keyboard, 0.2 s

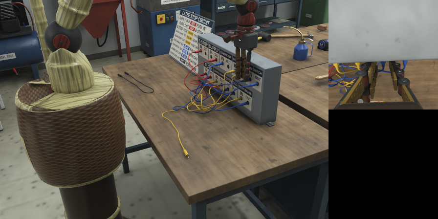R 285 518 1207, 0 100 0, 37 0 -93, 25. Base. Camera 716, -3 47 88, 100 7 0

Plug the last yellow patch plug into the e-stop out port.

> a31 r15 s15 e1
